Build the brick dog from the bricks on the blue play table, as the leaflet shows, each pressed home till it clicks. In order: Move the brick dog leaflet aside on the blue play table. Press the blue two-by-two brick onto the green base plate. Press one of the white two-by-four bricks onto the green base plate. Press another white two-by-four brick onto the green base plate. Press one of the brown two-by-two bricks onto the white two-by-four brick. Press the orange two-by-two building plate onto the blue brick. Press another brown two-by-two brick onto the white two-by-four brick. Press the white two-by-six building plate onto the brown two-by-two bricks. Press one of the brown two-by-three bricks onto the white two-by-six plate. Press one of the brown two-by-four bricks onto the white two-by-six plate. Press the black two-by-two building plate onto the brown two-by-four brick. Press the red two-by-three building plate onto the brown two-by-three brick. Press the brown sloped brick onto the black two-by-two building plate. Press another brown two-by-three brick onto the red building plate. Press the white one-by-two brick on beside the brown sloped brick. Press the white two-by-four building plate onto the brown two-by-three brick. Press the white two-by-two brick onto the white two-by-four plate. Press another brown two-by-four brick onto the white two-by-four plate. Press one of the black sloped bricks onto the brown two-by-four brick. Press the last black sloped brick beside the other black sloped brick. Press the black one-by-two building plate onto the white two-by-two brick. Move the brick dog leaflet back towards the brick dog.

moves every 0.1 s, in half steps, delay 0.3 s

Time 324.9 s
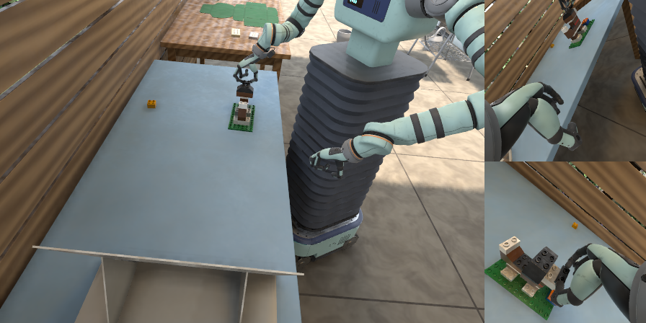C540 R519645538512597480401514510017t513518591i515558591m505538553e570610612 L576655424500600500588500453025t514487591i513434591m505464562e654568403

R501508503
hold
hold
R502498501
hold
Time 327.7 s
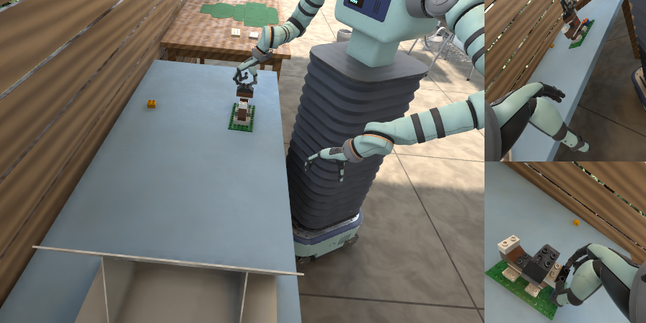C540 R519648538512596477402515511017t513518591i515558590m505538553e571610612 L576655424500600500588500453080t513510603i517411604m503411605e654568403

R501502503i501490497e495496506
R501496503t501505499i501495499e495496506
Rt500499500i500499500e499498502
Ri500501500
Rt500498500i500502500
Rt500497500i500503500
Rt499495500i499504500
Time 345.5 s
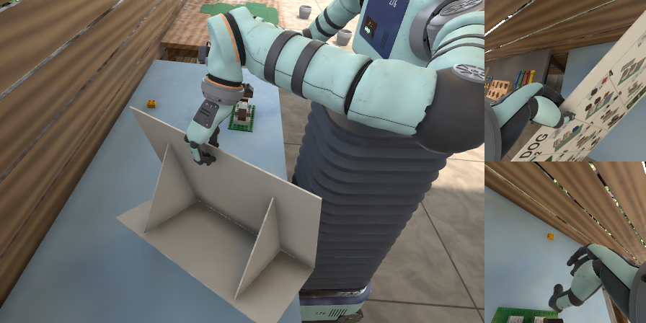C540 R495627518500600500414500551026t513513590i513566591m505537562e574603549 L497592364525593526563464568000t513464603i518454605m505454605e563541325

L517494535501526498500
L518496537503524499500
L518496537502524501500
L518496537500526500500
L518496537500526500500
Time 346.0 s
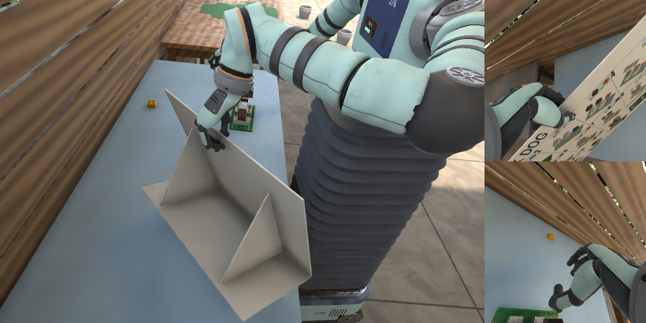C540 R495627518500600500414500551026t513513590i513566591m505537562e574603549 L501592374530593520578464551000t513464603i518454605m505454605e562543326

L519496535500524500500
L519496535501524498500
L518494537501526498500
L518496537500526500500
L519496535500524500500e489516510
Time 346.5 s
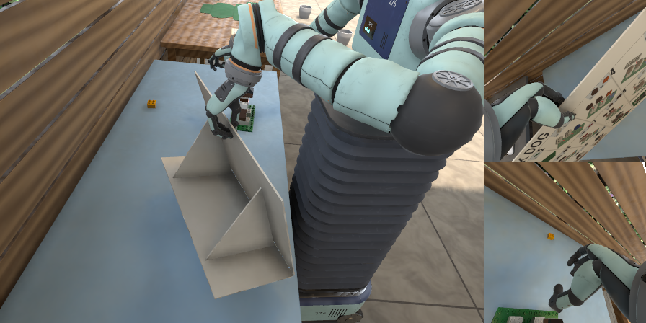C540 R495628518500600500414500551026t513513590i513566591m505537562e574603549 L506592384534593512588464532000t513464603i518454605m505454605e559544328

L519496535500524500500
L518498537500524500500
L518500537501526498500
L518500537501526498500
L520504541500524500500
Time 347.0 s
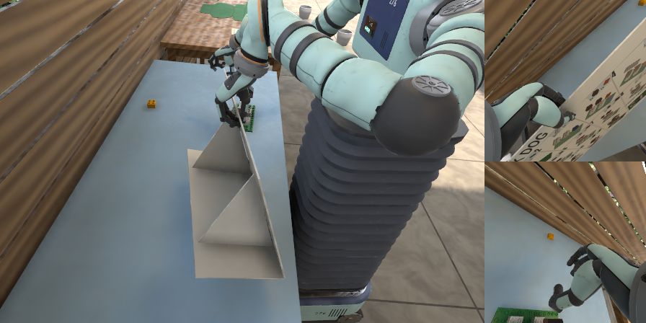C540 R495627518500600500414500551026t513513590i513566591m505537562e574602549 L510592393536593503593464510000t513464603i518454605m505454605e555548331

L523510544500522500500
L522518542500518500500
L520528536502512501500t505476487i498514493
L513538524
L507544512500502500500
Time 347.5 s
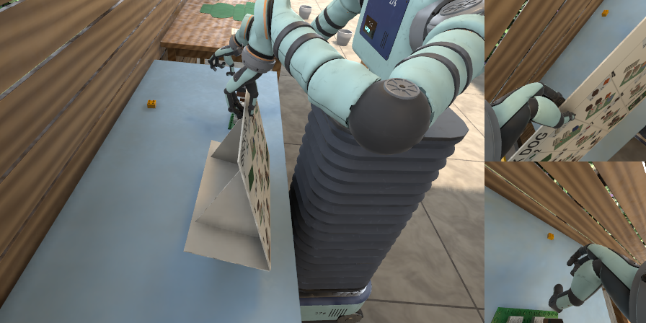C540 R495628518500600500414500551026t513513590i513566591m505537562e574602549 L515595404536593495592464488000t513464603i518454605m505454605e551552336

L503542504i502516492e506540507
L503534499
L503522499
L503512499
hold
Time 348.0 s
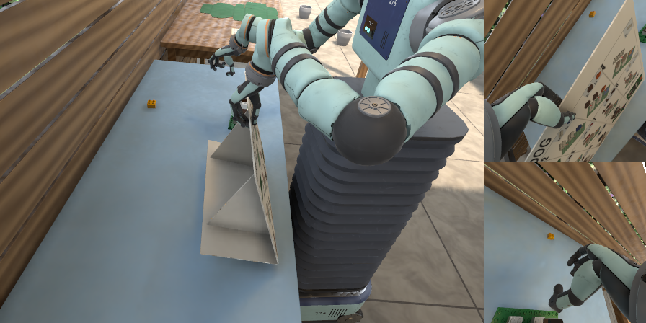C540 R495628518500600500414500551026t513513590i513566591m505537562e574603549 L517607409536593494592464484000t514464604i515454604m504456604e551561338

L502498501t502476487m499507496
hold
hold
Lt501476487i500516492m501505497
hold
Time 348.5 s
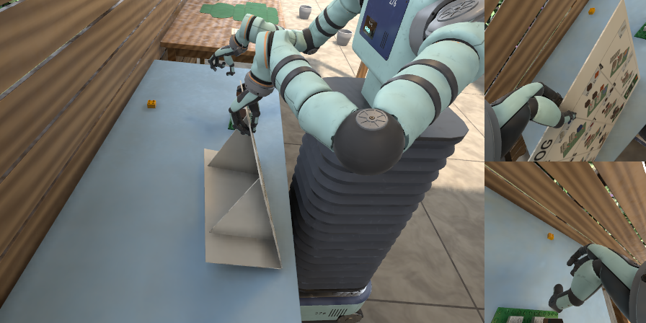C540 R495628518500600499414500551026t513513590i513566591m505537562e574603549 L517610409536593494592464484000t515464604i516454604m504457604e551563338

hold
Li499515493m500506497
hold
L503496499
L501498498
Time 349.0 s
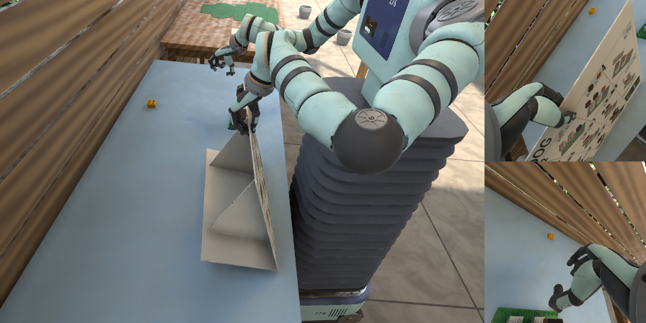C540 R495628518500600500414500551026t513513590i513566591m505537562e574603549 L517610409536593494592464484000t515464604i518454605m504455604e551563338

hold
hold
hold
L504502500
L504508500
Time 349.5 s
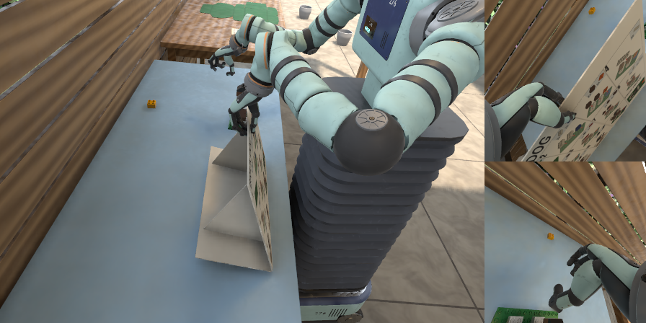C540 R495628518500600500414500551026t513513590i513566591m505537562e574603549 L517610409536593494592464484000t514464604i518454605m502455604e552563338

L502508501
L500506500t500476487
L495506502499500497500
L488508503499500493500
L482512505499500488500
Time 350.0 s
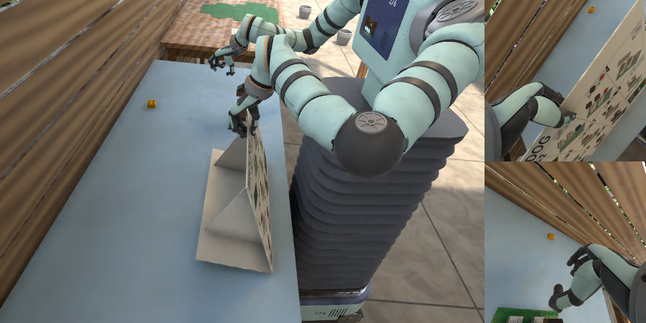C540 R495627518500600500414500551026t513513590i513566591m505537562e574603549 L517612409535593494592464484000t514464604i518454605m502455604e552564339

L478516505497500488500
L478516505497500488500
L480516506499500488500
L485512504499500493500
L490506502498500495500
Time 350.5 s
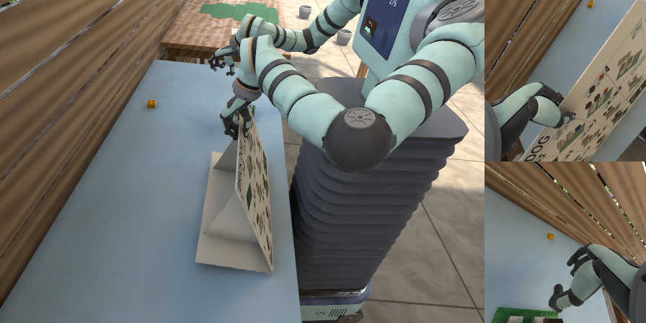C540 R495628518500600500414500551026t513513590i513566591m505537562e574603549 L511615409543590492589456485000t513464603i518454605m502455604e548565343

hold
hold
hold
L503500499t500482491i499511495m501505497
Lt500494497i500504498m500502499
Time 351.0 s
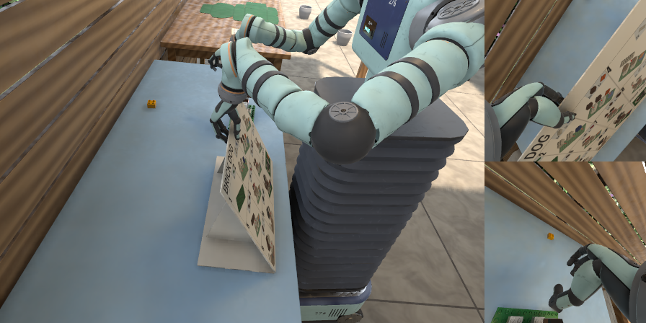C540 R495628518500600499414500551026t513513590i513566591m505537562e574603549 L508617410549587491586450485000t513464603i518454605m502455604e546566346

L503498499t500501500i500499500m500499500
Lt500501500i500499500m500499500
Lt500502500i500498500m500498500
Lt500502500i500498500m500498500
Lt500507500i500494500m500494500
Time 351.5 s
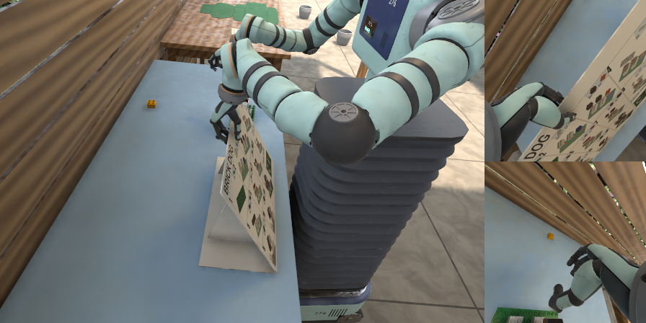C540 R495628518500600499414500551026t513513590i513566591m505537562e574603549 L508618410549587491586451485001t513466604i518452605m502453605e546566346

Lt499511501i500488500m500489500
Lt499510501i499489500m501490500
Lt499507500i499495500m501494500
Lt500504500i500501500
hold
L500496500t500504500i500499500m500498500
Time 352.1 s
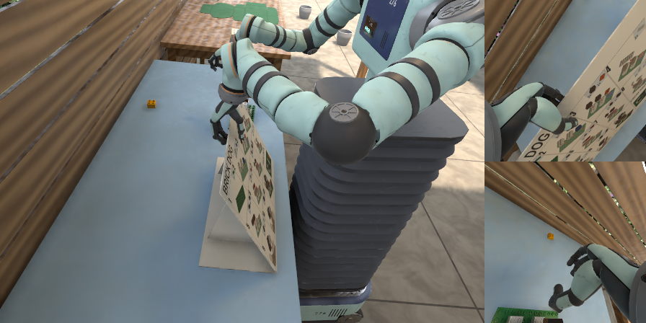C540 R495628518500600499414500551026t513513590i513566591m505537562e574603549 L508618410549587491586451485023t512477604i518440605m503442605e546566346

L498490499t500509500i500492500m500492500
L496482500
L488472503
L482464505
L480458504
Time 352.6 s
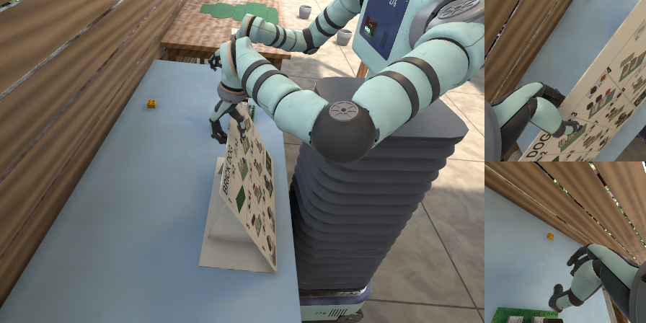C540 R495628518500600499414500551026t513513590i513566591m505537562e574603549 L507616410549587491586451485035t512484604i518436605m503436605e545565347

Rt500497500i500503500 L479454503
Rt500492506i500509507 L488458501
Rt500488511i500514513 L499464497t500503500i500497500m500497500
Rt500485513i500514513 L506458483t500509500i500492500m500492500e505482485
Rt499485508i500511507 L513454464501500503500t500514500i500487500m500487500
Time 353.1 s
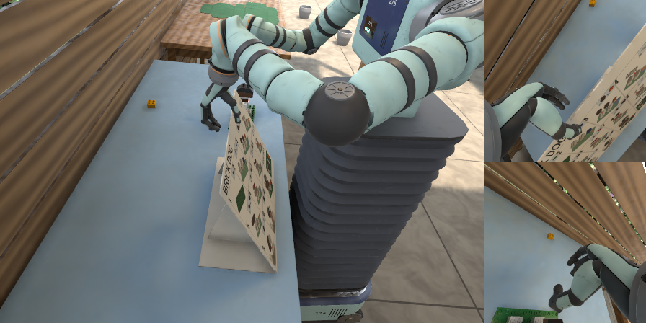C540 R495628518500600499414500551030t513510592i513569592m505537562e574603549 L502606411549587491586451485040t512487604i518434605m503434605e541558348

Rt500489503 L524464436502500510500t500516500i500483500m500483500
Ri500505499 L531478413502500514500t500517499m500483500
Rt500497499 L534492401504500515500
L535502399503500517500i500495499
L534508401502500519500e602502431
